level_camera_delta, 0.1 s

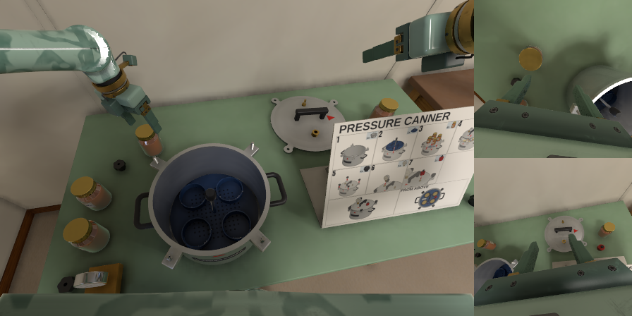R 272 226 382, -18 69 71, 97 0 24, 60. L -251 440 406, 15 99 2, 90 -13 -42, 83. Base. Head 0 56. Camera 618, 0 83 56, 100 0 0

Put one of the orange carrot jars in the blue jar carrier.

R500500500500500500500 L474519536498486512500 B500500500 E500500
